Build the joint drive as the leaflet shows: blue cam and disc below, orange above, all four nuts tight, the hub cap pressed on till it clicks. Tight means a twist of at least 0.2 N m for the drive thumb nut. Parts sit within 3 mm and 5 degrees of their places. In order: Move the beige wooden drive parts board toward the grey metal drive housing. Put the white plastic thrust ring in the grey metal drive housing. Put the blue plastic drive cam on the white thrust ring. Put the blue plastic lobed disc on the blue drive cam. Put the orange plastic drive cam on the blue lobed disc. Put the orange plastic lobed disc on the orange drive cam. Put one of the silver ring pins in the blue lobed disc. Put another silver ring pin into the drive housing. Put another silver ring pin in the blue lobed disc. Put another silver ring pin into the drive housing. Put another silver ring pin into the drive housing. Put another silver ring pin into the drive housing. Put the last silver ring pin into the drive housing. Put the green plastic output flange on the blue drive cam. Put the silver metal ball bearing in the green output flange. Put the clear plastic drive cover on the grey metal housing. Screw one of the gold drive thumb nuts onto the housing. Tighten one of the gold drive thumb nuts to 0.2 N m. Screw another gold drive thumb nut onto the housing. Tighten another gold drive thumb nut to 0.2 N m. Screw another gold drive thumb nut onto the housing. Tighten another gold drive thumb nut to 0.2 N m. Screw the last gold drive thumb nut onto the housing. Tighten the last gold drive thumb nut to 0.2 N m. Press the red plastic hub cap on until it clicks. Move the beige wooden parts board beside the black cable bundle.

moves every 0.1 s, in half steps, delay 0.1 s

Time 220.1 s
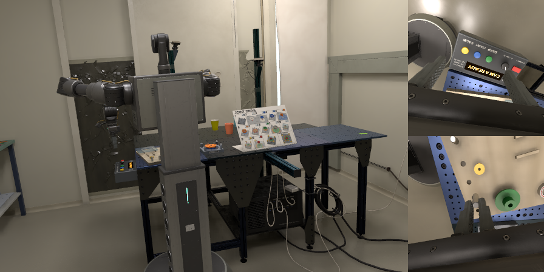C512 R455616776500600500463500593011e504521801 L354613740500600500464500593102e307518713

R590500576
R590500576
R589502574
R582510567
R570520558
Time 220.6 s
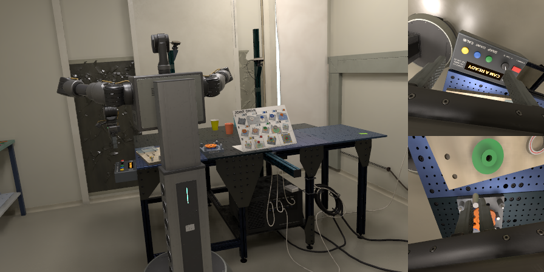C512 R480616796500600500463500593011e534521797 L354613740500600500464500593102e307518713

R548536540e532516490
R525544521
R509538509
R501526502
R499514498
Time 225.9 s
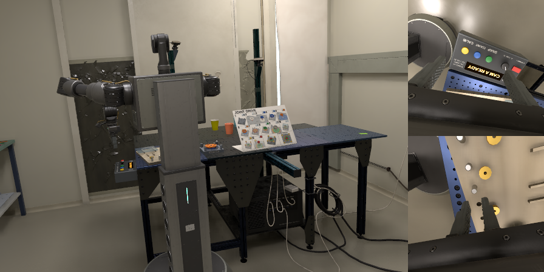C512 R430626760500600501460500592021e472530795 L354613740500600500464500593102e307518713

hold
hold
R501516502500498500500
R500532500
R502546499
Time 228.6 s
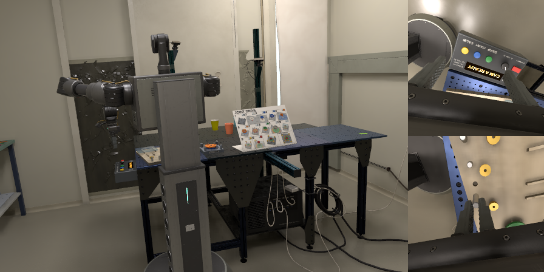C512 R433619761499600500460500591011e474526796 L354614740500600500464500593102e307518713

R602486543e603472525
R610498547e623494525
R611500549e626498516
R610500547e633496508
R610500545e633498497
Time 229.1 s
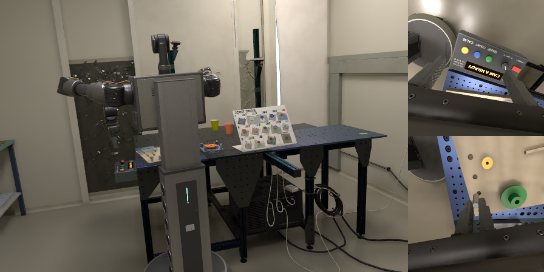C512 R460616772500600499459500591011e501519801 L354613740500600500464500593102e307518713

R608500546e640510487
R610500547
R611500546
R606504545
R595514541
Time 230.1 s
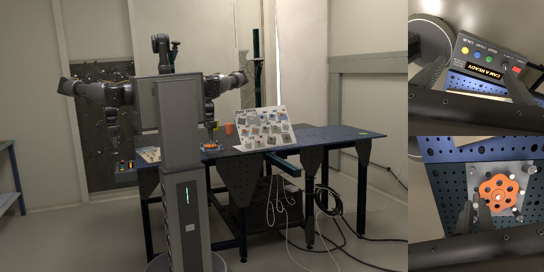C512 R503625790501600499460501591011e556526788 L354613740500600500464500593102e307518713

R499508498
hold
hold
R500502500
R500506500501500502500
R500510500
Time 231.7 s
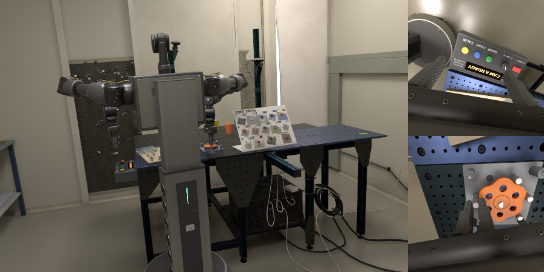C512 R503633790500600500460500591011e555532789 L354613740500600500464500593102e307518713

R500512500
R500512500
R500510500
R500508500
hold
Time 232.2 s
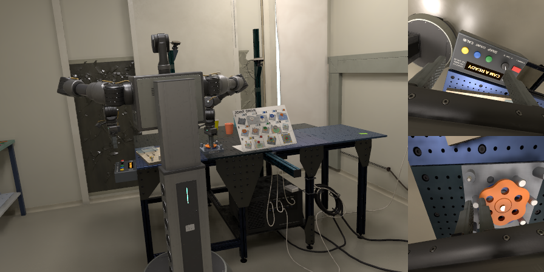C512 R503636790500600500459500591011e554534789 L354613740500600500464500593102e307518713

hold
R500502500500500500515
R500502500500500500510
hold
hold
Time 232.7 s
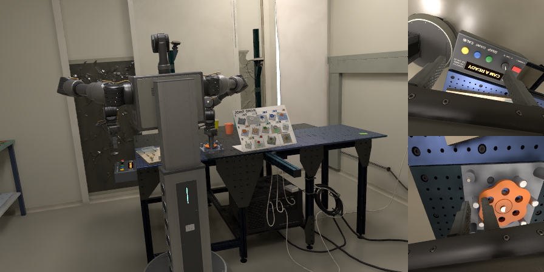C512 R503637790500600500459500591026e554534789 L354613740500600500464500593102e307518713

hold
hold
R502496499
R502482499
R496466498
R475448489e478464511
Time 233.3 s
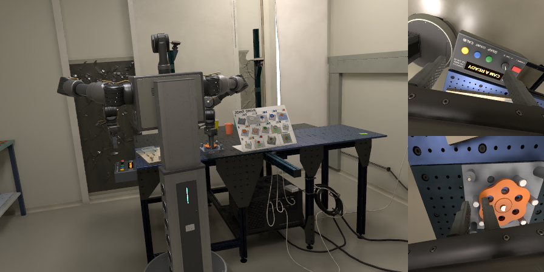C512 R503636790500600500459500591021e555533789 L354613740500600500464500593102e307518713

R448440478
R419456465
R400482456
R392498454499498498500
R390500453e358502535
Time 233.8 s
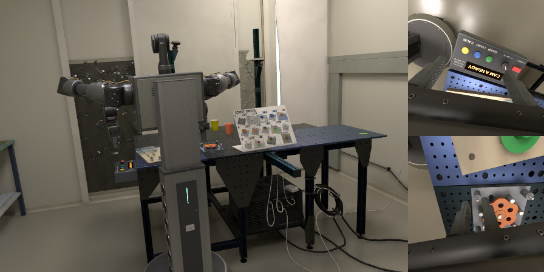C512 R488625783500600501460499591021e539527796 L354613740500600500464500593102e307518713

R390500453e357502523
R392498451e360502511
R392498451e362504500
R392498451e368506490
R390502453501498502500e371506481
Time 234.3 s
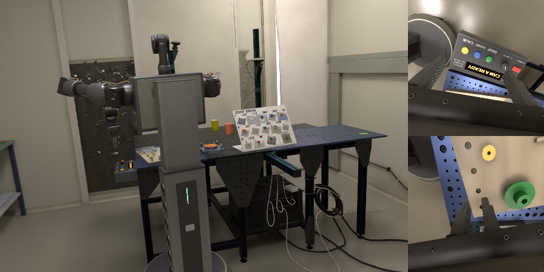C512 R459625771501600500459500591021e503527802 L354613740500600500464500593102e307518713

R392502451
R396500454
R400498456
R415500462
R430502471
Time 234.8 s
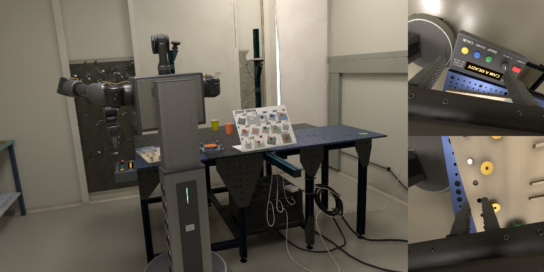C512 R431625759500600501458499591021e471529795 L354613740500600500464500593102e307518713

R451504479498498501500
R471504486
R488504494
R496502498
hold
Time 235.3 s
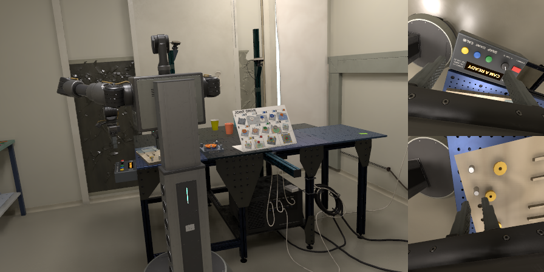C512 R419626754500600500457500590021e461531790 L354613740500600500464500593102e307518713

hold
R500514500e496506498
R500532503e495520496
R500546503500502500500e494532495
R501550502
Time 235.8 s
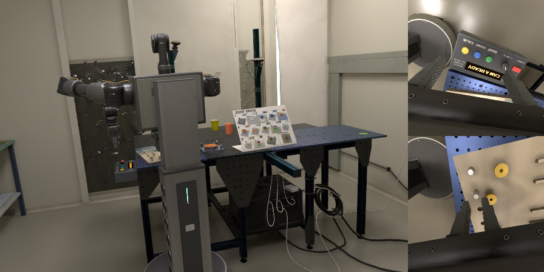C512 R419630755500600500457500590021e460533789 L354613740500600500464500593102e307518713

R500538500
R500524500
R500512500
hold
R500500500
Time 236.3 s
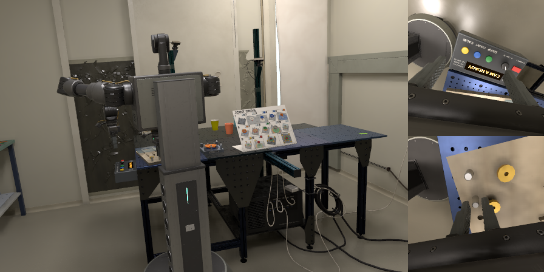C512 R419638755500600500458500591021e460540789 L354613740500600500464500593102e307518713

hold
hold
R500500500500500500479
hold
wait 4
R502496499
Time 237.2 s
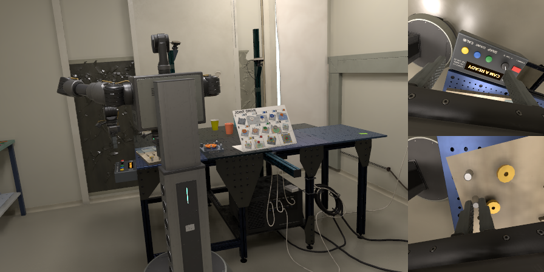C512 R419638755500600500458500591011e460540789 L354613740500600500464500593102e307518713

R502488499
R500478500
R500466500
R500452500
R500440500502500499500
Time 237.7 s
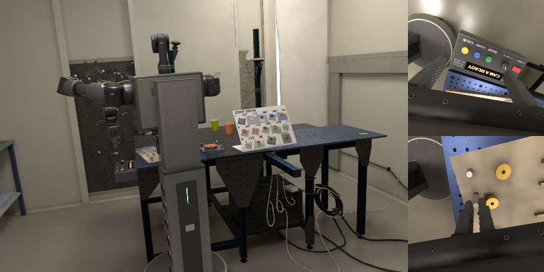C512 R419632755500600500458500591011e460537789 L354613740500600500464500593102e307518713

R511432505
R532432517e530434515
R559446532e557426526
R584472546e583446534
R603490555e603474538
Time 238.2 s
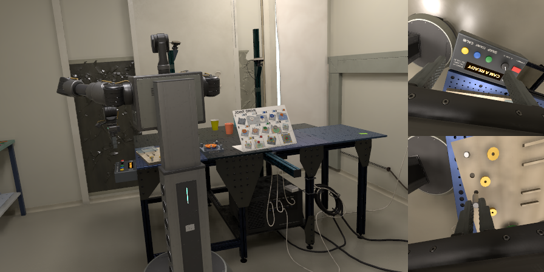C512 R427617759500600501458499591011e466521792 L354614740500600500464500593102e307518713

R610496562e621488539
R610500562e629494533
R609500560e628496522
R608498559e638506515
R608498559e640510504
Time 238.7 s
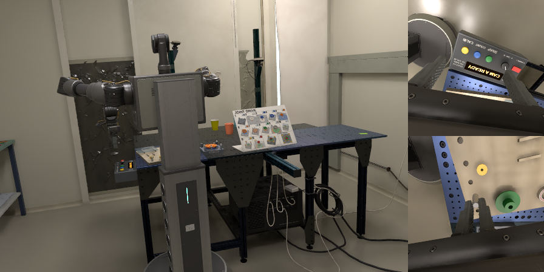C512 R456616775500600501458499591011e498517801 L354613740500600500464500593102e307518713

R608500559e640502494
R609500560
R605504558
R596512552
R576526542
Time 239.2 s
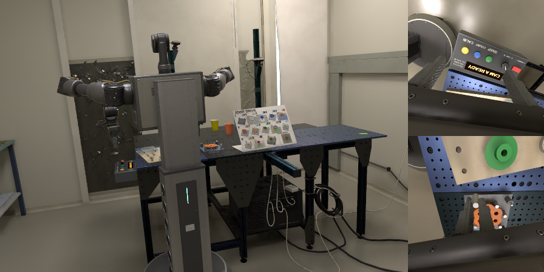C512 R484617789500600500458500591011e534519797 L354613740500600500464500593102e307518713

R548542527
R524544513
R508536504500500500500
R500520500
R499508498
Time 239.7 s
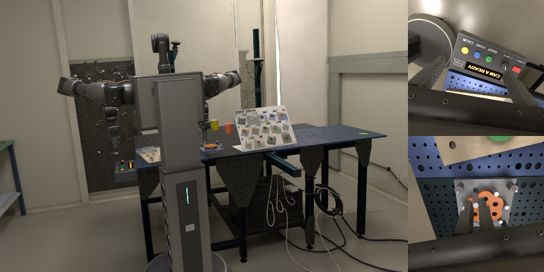C512 R493626795500600500458500591011e545526794 L354613740500600500464500593102e307518713

hold
hold
hold
R498502501e498494501
R498506501
R498508501
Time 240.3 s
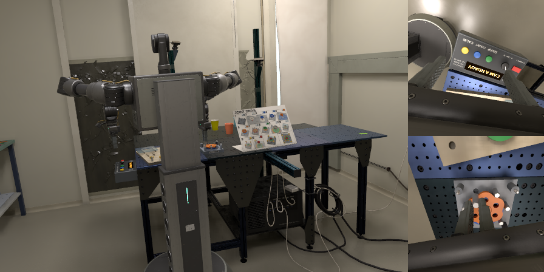C512 R493627794500600500458500591011e545526794 L354613740500600500464500593102e307518713

R500510500
R500510500
R502510499
R502510499
R500510500
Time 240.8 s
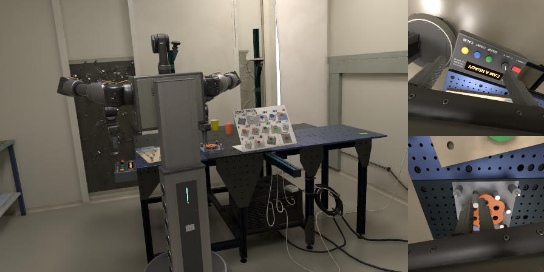C512 R493629795500600500458500591011e544528794 L354613740500600500464500593102e307518713

R500510500
R500510500
R500510500
R500510500
R500510500
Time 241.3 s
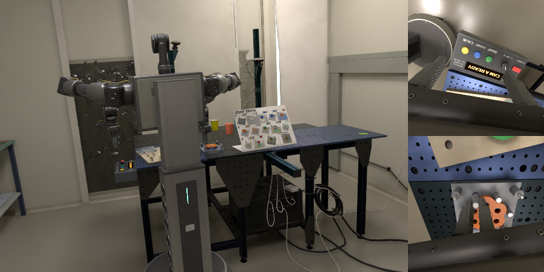C512 R493632795500600500458500591011e544530794 L354613740500600500464500593102e307518713

R500510500
R500510500
R500510500
R500510500
R500510500
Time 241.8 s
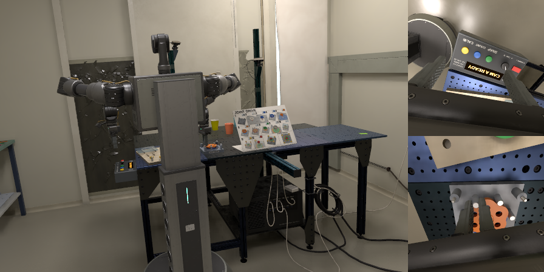C512 R493635795500600500458500591011e543532795 L354613740500600500464500593102e307518713

R500508500
hold
hold
R500500500500500500515
R500500500500500500510
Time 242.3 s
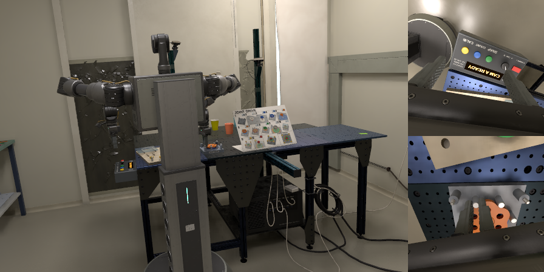C512 R493637795500600500458500591011e543533795 L354613740500600500464500593102e307518713

hold
hold
R500496500
R500482500
R495464496
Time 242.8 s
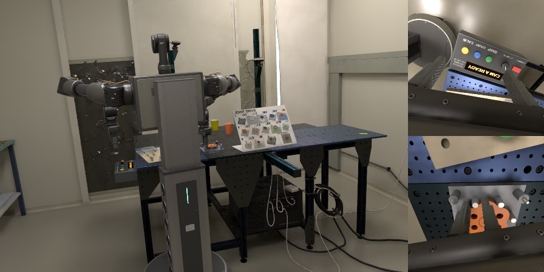C512 R493636795500600500458500591021e543533795 L354613740500600500464500593102e307518713

R471448484500494500500
R444442469500488500500e451458517
R416460454500484500500e414472527
R400484446499482498500e386492529
R392498441499480498500e368504525
